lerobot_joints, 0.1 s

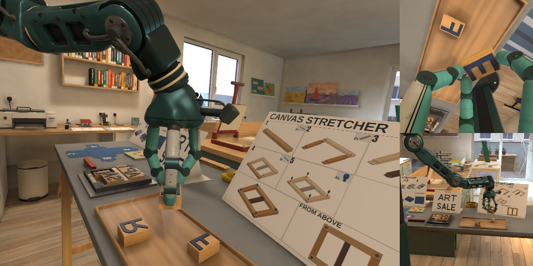R joints 23 40 50 35 -69 116, 606 -158 141, 0 0 -100, -83 -56 0, 37, tips 0 -12 154, 49 28 154, -11 6 153. Torso joints 834. Base. Camera 635 -498 271, 4 99 -14, 100 -3 7
{"j1.pos": 22.9, "j2.pos": 39.9, "j3.pos": 49.7, "j4.pos": 35.2, "j5.pos": -69.3, "j6.pos": 116.1, "grip.pos": 25, "thumb_x.pos": 0.0, "thumb_y.pos": -12.3, "thumb_z.pos": 153.6, "index_x.pos": 48.5, "index_y.pos": 28.0, "index_z.pos": 153.8, "middle_x.pos": -11.0, "middle_y.pos": 6.3, "middle_z.pos": 153.0, "t1.pos": 833.8, "forward.pos": 0.0, "left.pos": 0.0, "turn_left.pos": 0.0}

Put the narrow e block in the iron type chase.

{"j1.pos": 22.9, "j2.pos": 39.7, "j3.pos": 50.1, "j4.pos": 36.0, "j5.pos": -71.1, "j6.pos": 113.9, "grip.pos": 15, "thumb_x.pos": 0.0, "thumb_y.pos": -9.7, "thumb_z.pos": 152.5, "index_x.pos": 36.6, "index_y.pos": 20.6, "index_z.pos": 153.5, "middle_x.pos": -8.3, "middle_y.pos": 4.5, "middle_z.pos": 151.8, "t1.pos": 833.9, "forward.pos": -0.2, "left.pos": 0.0, "turn_left.pos": 0.0}
